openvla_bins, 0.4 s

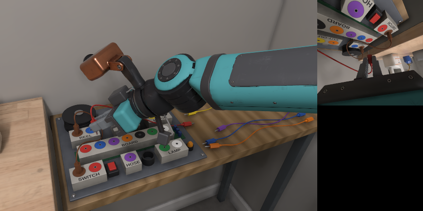R -134 40 547, -80 35 49, -25 54 -80, 13. Camera 461, 5 -82 -57

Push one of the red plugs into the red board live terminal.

110 148 141 133 115 137 0
